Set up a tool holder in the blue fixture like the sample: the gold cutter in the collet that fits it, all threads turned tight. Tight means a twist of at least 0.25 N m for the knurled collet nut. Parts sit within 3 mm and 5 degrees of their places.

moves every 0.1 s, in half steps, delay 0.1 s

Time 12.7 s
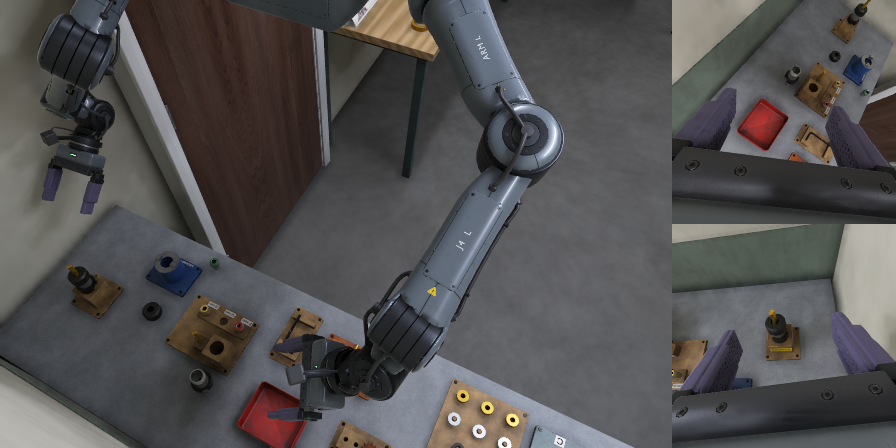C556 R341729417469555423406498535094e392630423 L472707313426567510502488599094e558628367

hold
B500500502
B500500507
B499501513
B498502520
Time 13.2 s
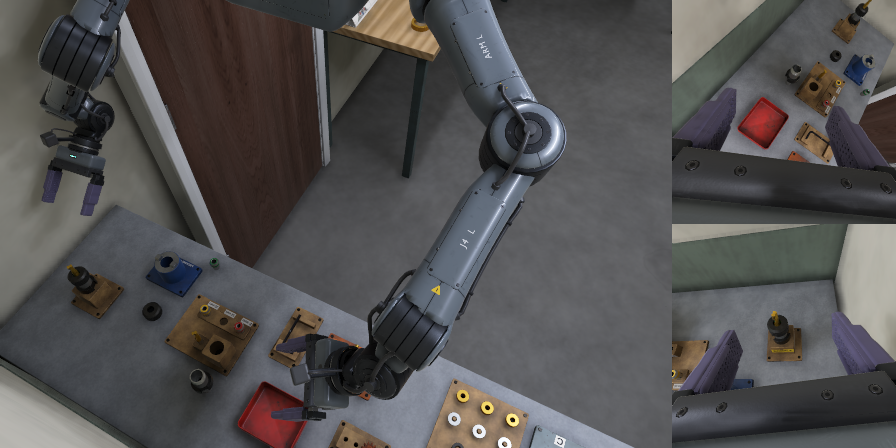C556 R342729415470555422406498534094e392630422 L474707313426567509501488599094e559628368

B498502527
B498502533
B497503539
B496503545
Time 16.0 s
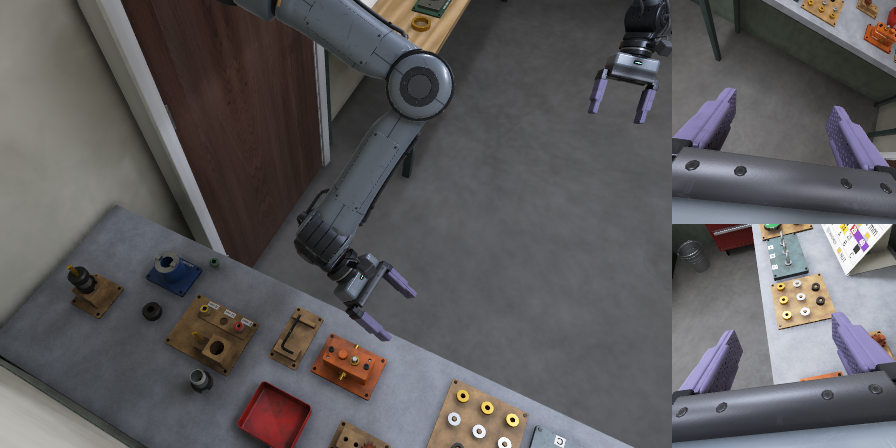C556 R529729351572555458450498413094e529630400 L652707464479567429402488518094e613628555

B497503541
B497502535
B498502529
B498502523
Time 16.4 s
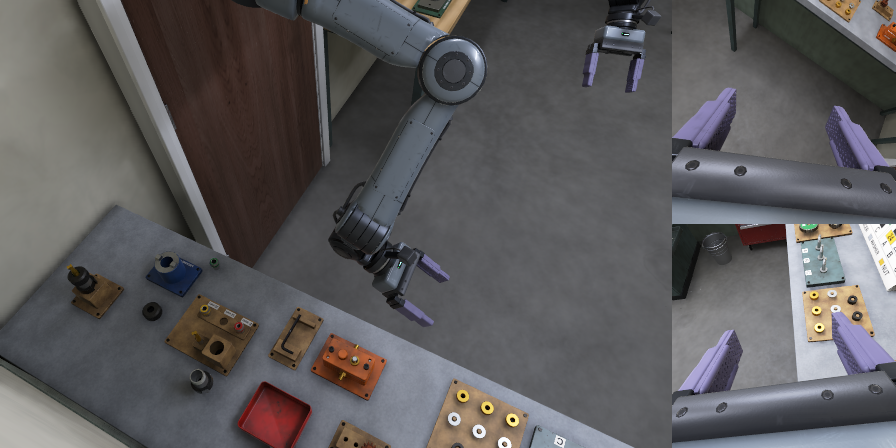C556 R546729359576555467461498408094e541630409 L655707486488567427401488506094e604628572

B499501517
B499500510
hold
hold
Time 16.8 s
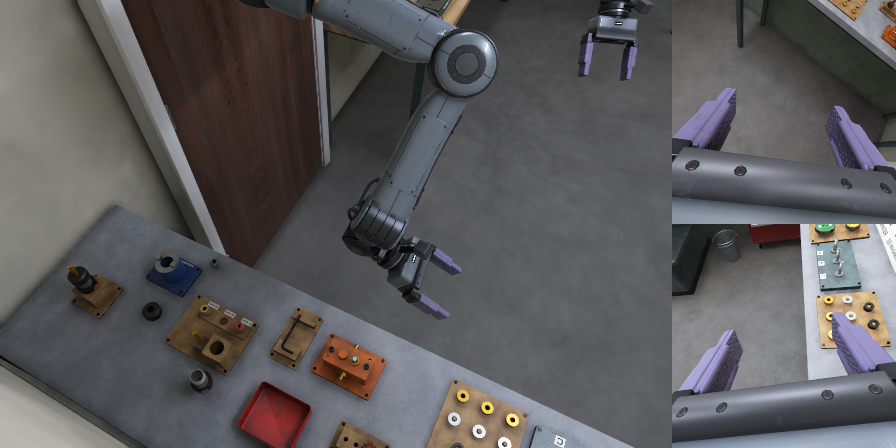C556 R552729362578555470466498406094e545630412 L655707494491567426401488501094e599628579

hold
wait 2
R498500499
R497500493
R491498484501502503500
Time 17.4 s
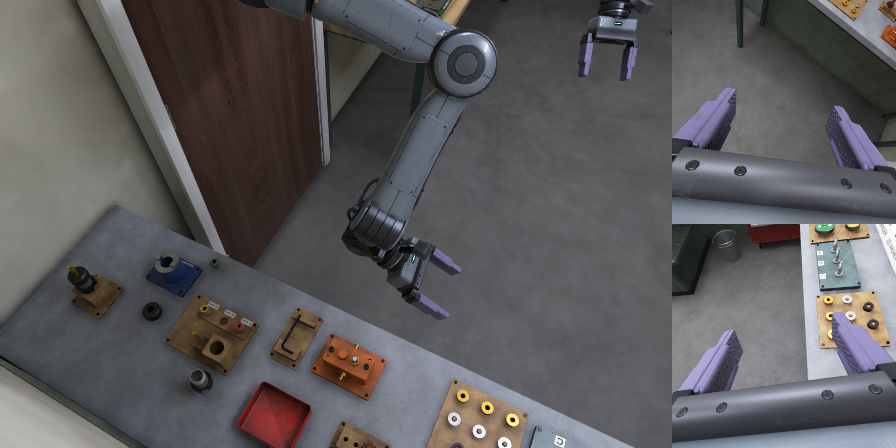C556 R552729362578555470466498406094e545630412 L655707493491567426401488501094e599628579

R484498474501506506500
R479496464500508507500
R475496456502508508500e491482460
R465496449500510510500e486480454
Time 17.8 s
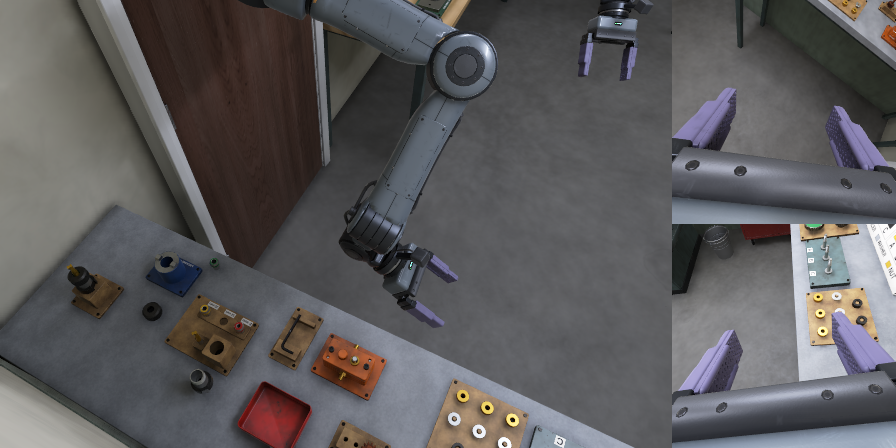C556 R549728357575558467462496407094e545628409 L655707493491567426401488501094e599628579

R456492440502512511500e485476448
R448492438504514512500e480474445
R441490435505518513500e474468443
R433490435508518513500e470466438
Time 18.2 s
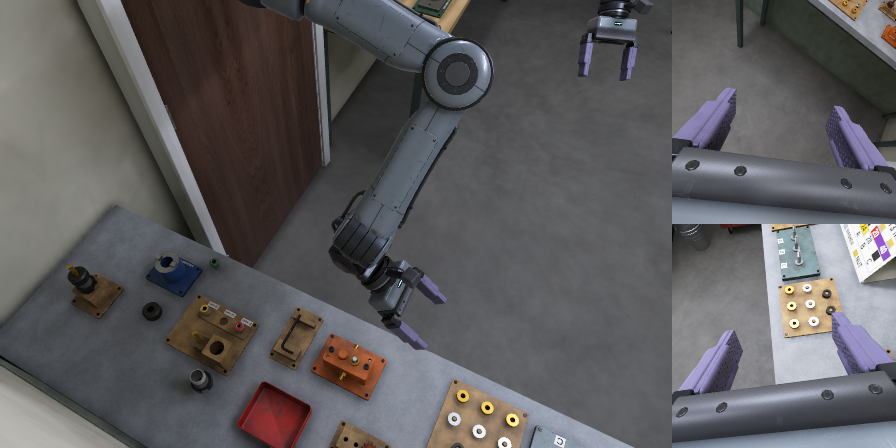C556 R539727344566565462454495411094e541623397 L655707493491567426401488501094e599628579

R423488435510520514500e462462435
R413488440511522515500e457460436
R407488448515522513500e447458432
R401488456518522512500e436456431
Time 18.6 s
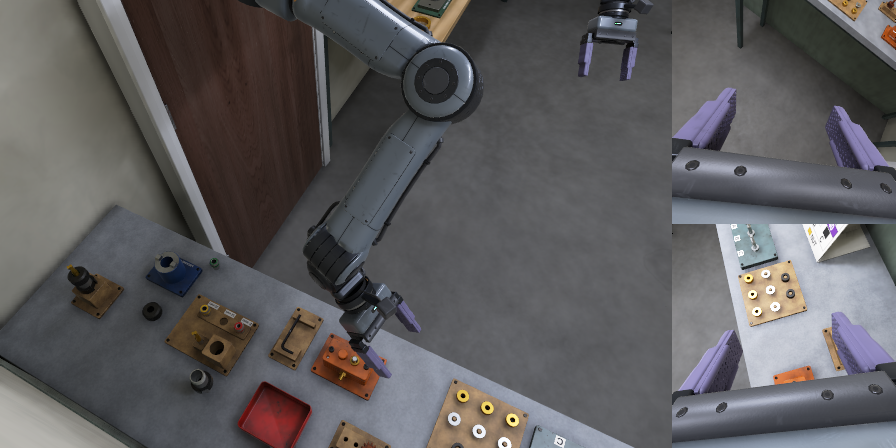C556 R522724330553574458441495419094e532615383 L655707493491567426401488501094e599628579

R397490466519524511500e429454434
R397494477522526508500e426458439
R395494486523526506500e419460444
R393494489522528503500e408460446
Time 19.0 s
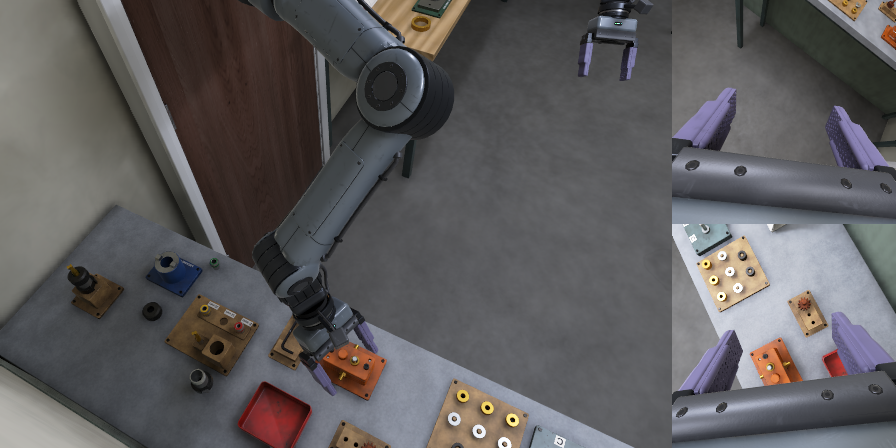C556 R500722322539583461428502431094e517606369 L655707493491567426401488501094e599628579

R389494489518532503500e399458452
R388498483513538502500e394460461
R384504478508548503500e394464471
R379508475498556506500e393464479
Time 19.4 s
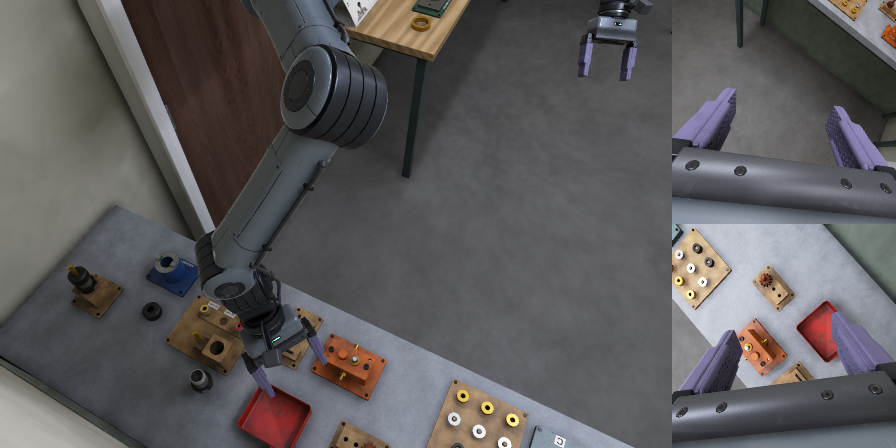C556 R475721319528589465413509452094e495597358 L655707493491567426401488501094e599628579

R377514478493560507500e388474486
R381518489492560509500e392484494
R392522498492560509500e402494501
R403524506490558508500e409504505
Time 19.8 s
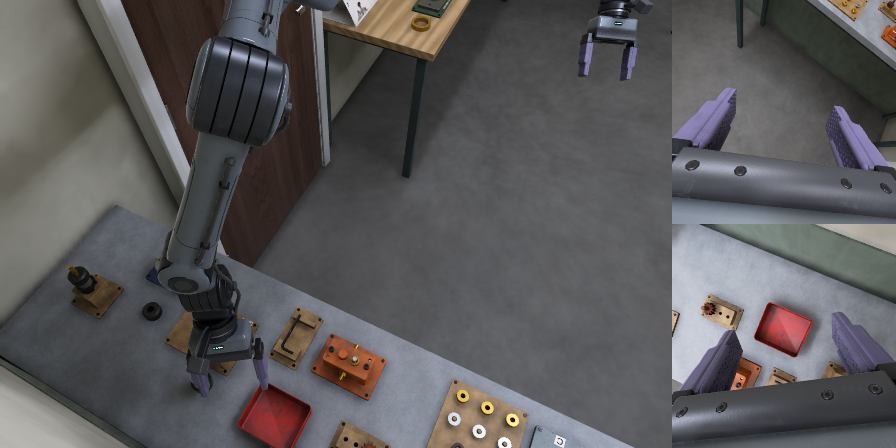C556 R448724315506589454400504494094e470591355 L655707493491567426401488501094e599628579

R416526513492554509500e414514509
R427528518493552507500e419522512
R440530520495550504500e427528515
R451532522496548502500e435536516
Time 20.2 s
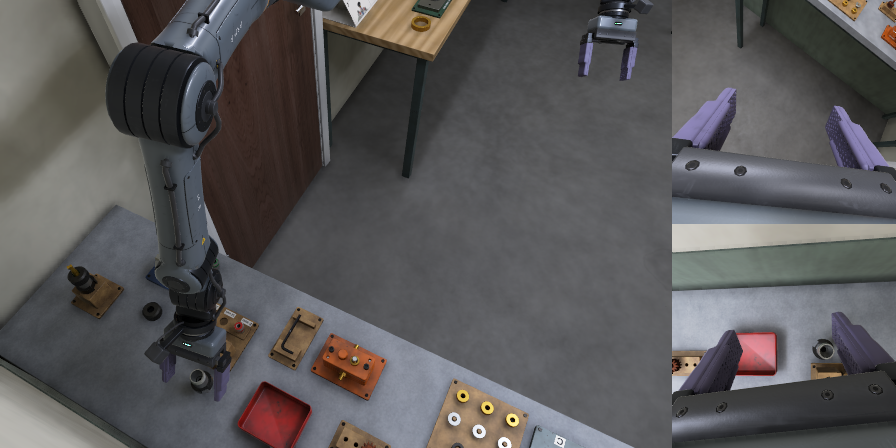C556 R429731318481586452407500536094e450594357 L655707493491567426401488501094e599628579

R461532522496546502500e444544517
R469532520496544502500
R479532520497540501500
R485530521498536499500
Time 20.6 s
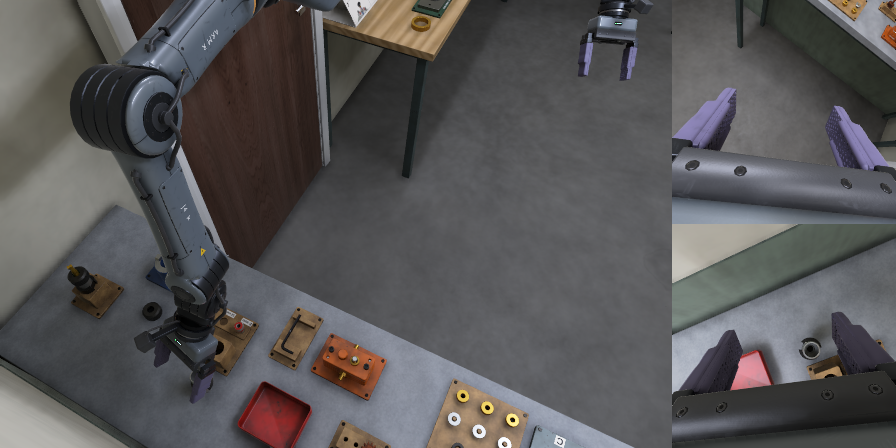C556 R420738322464584460426500567094e438603360 L655707493491567426401488501094e599628579

R491528523500532500500
R499528523500528500500
R504524522500526500500
R504520522502522501500e498530506
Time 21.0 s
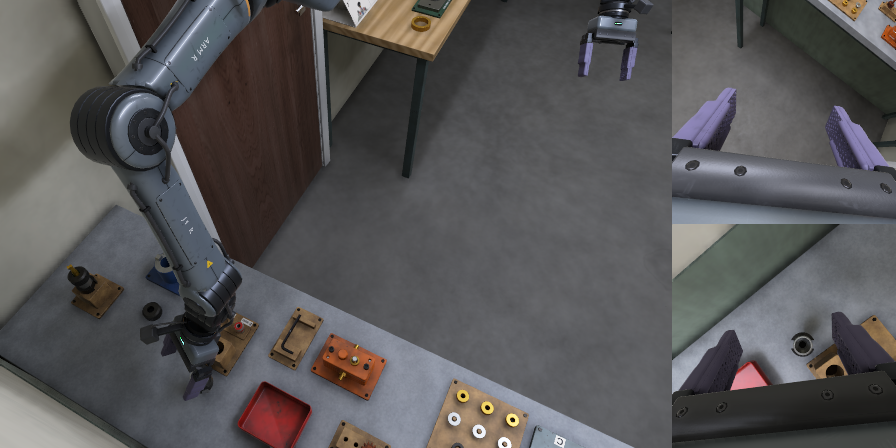C556 R418745327456584469445501583094e432613363 L655707493491567426401488501094e599628579

R506518519503518499500
R509514516501514498500
R503510514502510501500
R502508508502506501500
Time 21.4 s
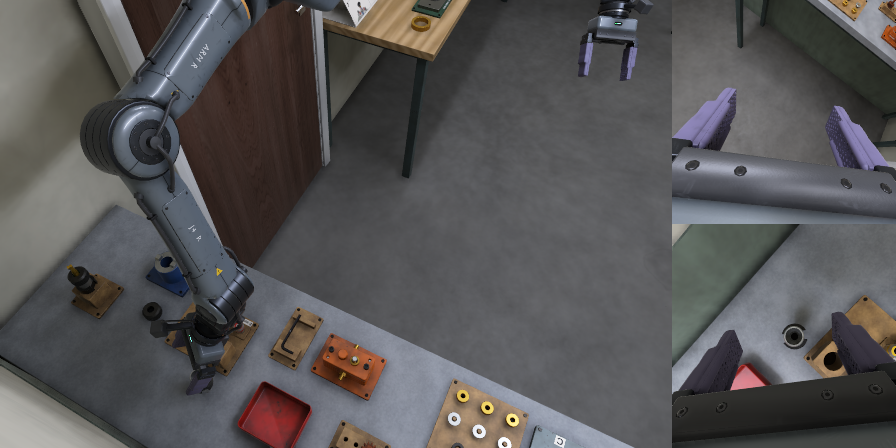C556 R419749332452585477458500591094e432619364 L655707493491567426401488501094e599628579

R503504502500504500500
hold
hold
hold
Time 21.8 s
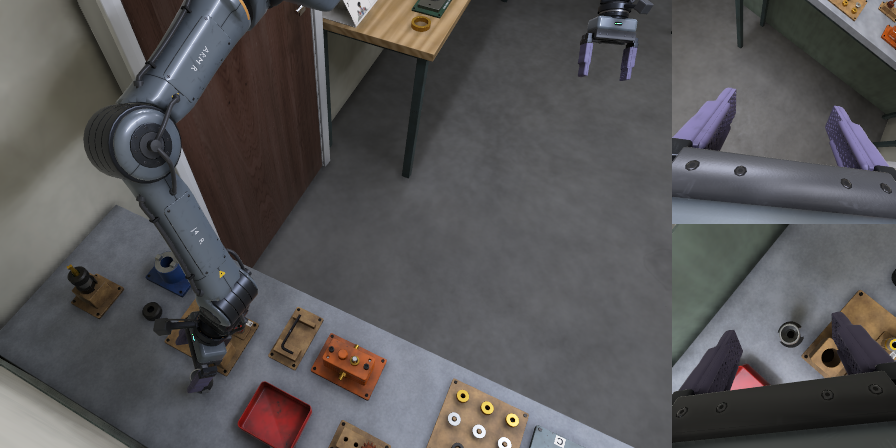C556 R420750333451585479461500592094e432621365 L655707493491567426401488501094e599628579

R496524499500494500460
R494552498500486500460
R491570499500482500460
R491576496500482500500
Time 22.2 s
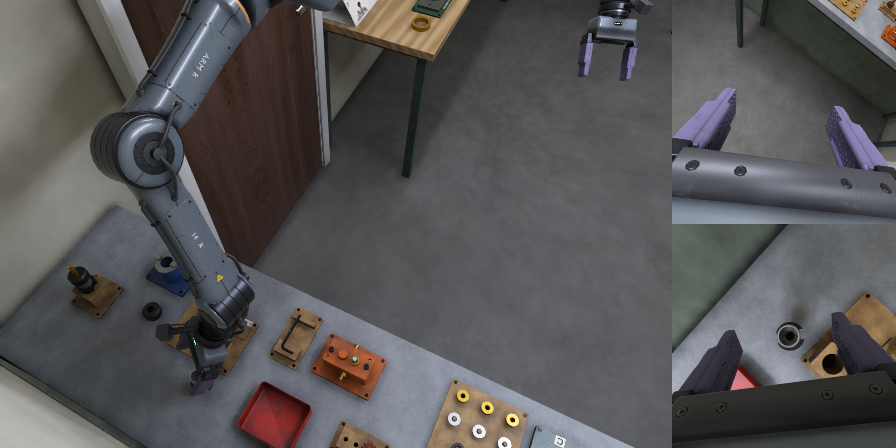C556 R419757333452585476455500589093e431626367 L655707493491567426401488501094e599628579

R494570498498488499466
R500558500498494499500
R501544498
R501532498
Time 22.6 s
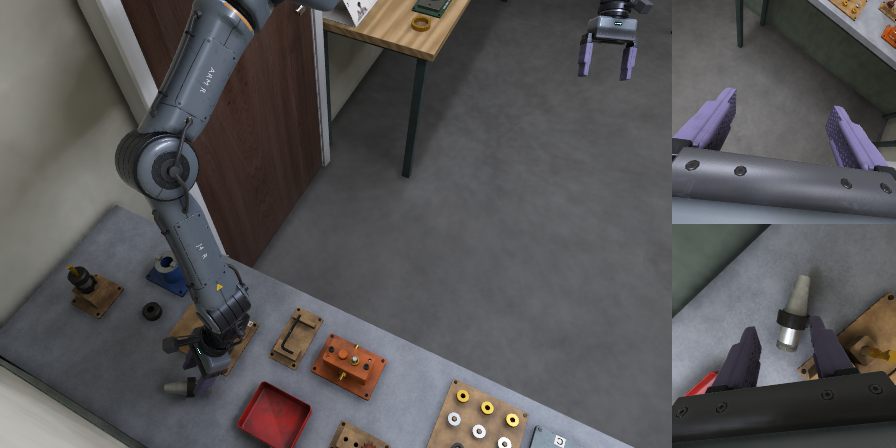C556 R418772332454585472448500586052e432640373 L655707493491567426401488501094e599628579

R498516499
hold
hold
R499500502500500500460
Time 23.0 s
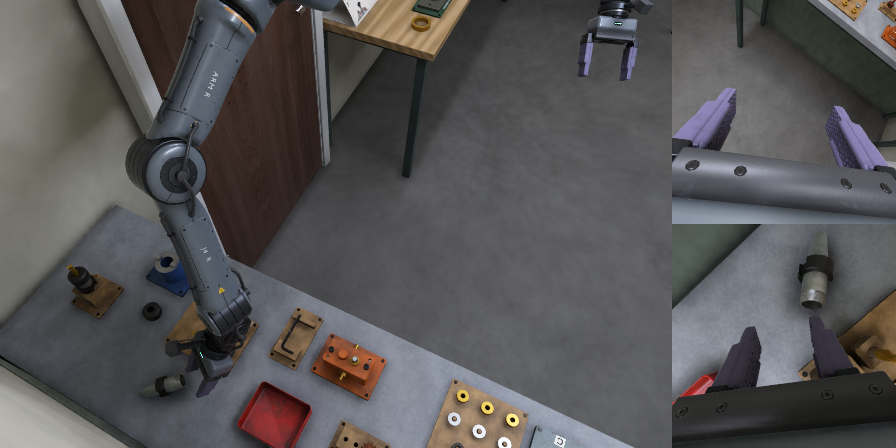C556 R418775332455585472448500585052e433645375 L655707493491567426401488501094e599628579

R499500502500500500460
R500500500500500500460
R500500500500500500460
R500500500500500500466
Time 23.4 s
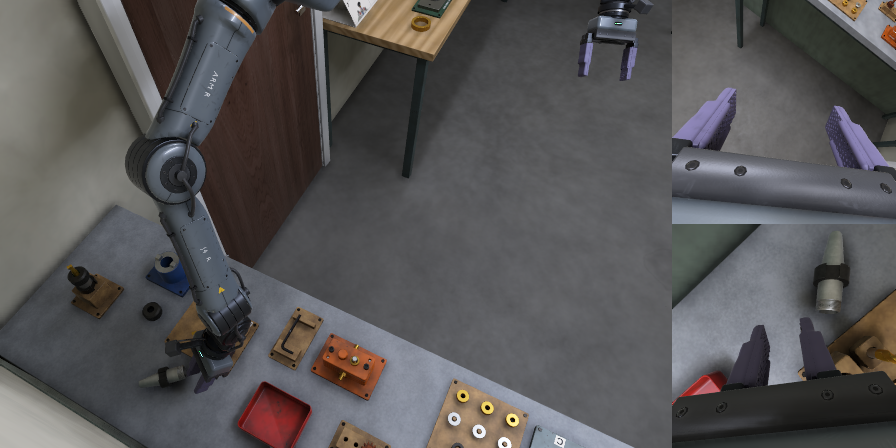C556 R418775332455585472448500585026e433645375 L655707493491567426401488501094e599628579

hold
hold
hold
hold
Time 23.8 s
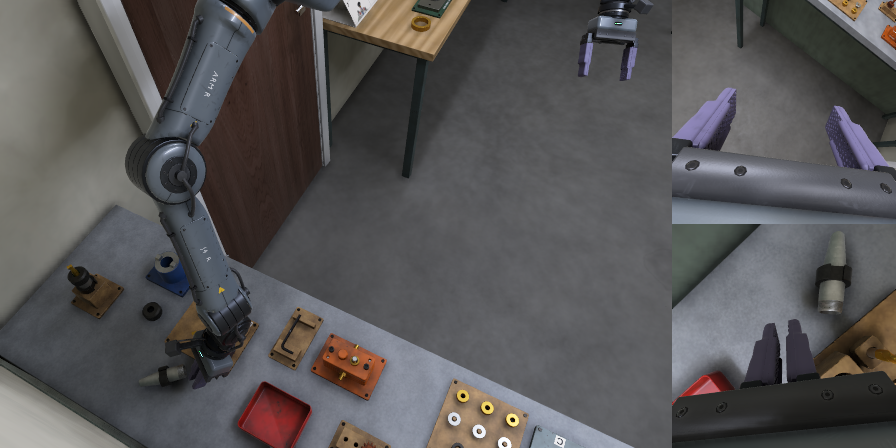C556 R418775332455585472448500585012e433645375 L655707493491567426401488501094e599628579

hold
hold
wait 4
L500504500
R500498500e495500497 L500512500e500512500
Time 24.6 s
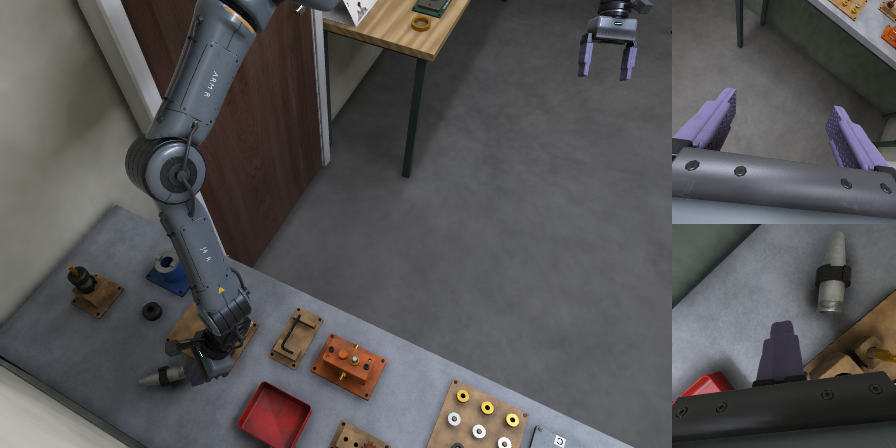C556 R418775332455585472448500585000e433645375 L655707493491567426401488501094e599628579

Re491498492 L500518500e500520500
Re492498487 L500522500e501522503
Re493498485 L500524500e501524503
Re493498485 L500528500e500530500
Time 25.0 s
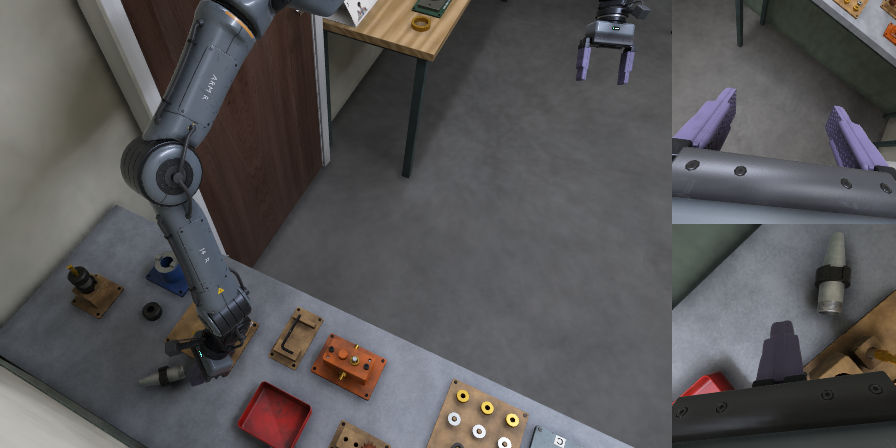C556 R418775332455585472448500585000e432645373 L655711493491567426401488501094e599631579

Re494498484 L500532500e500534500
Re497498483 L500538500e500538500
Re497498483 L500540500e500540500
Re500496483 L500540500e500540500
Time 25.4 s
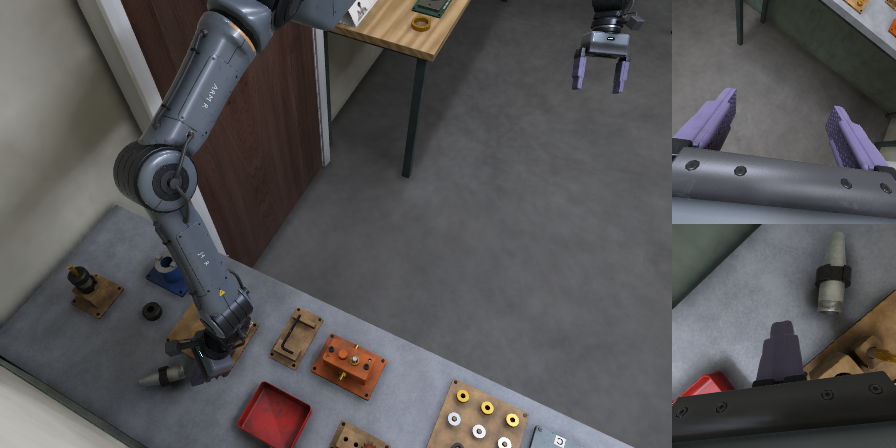C556 R418775332455585472448500585000e430644370 L655718494491567426401488501094e599639579

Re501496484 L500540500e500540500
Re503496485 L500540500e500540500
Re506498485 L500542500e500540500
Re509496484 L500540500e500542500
